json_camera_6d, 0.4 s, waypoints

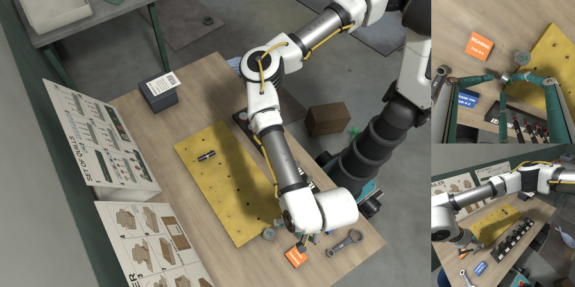R 225 238 884, -6 35 93, -56 -78 26, 43, tips 0 -28 199, 24 14 199, -24 14 199. Base. Camera 946, -4 -49 -87
{"arm": {"position": [0.225, 0.238, 0.884], "rotation": [-0.824, 0.510, -0.248, -0.563, -0.784, 0.261], "gripper": 0.043, "thumb": [0.000, -0.028, 0.199], "index": [0.024, 0.014, 0.199], "middle": [-0.024, 0.014, 0.199]}, "base": [0.000, 0.000, 0.000]}

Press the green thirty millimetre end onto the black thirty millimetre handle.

{"arm": {"position": [0.223, 0.242, 0.888], "rotation": [-0.844, 0.481, -0.238, -0.534, -0.797, 0.283], "gripper": 0.043, "thumb": [0.000, -0.028, 0.199], "index": [0.024, 0.014, 0.199], "middle": [-0.024, 0.014, 0.199]}, "base": [0.000, 0.000, 0.000]}
